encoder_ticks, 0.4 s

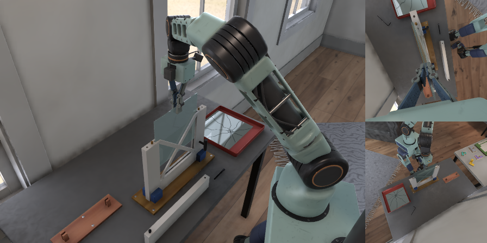R joints -26 39 -75 100 39 73 52, 455 -208 357, 1 0 -100, -94 35 -1, 3. Torso joints 383. Base. Camera 191 581 934, 23 -76 -61, -95 -31 2
1751,2487,1197,3181,2496,2875,2645,3,383,0,0,2048

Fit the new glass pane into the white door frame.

1778,2519,1252,3229,2540,2798,2614,0,383,0,0,2048
